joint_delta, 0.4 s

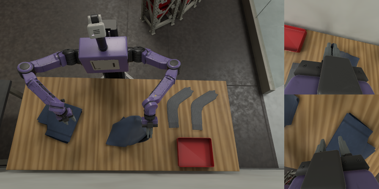R joints 125 62 66 110 -51 -92 53, 516 -252 982, 24 9 -97, 35 -94 0, 44. L joints 119 57 77 97 -85 -72 64, 662 278 1099, 76 -3 -65, -3 -100 0, 8. Torso joints 670. Base. Camera 792 180 2274, -32 6 -94, 7 100 4

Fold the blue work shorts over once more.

R500500500501500500500500 L544495533559490462564496 B500500500
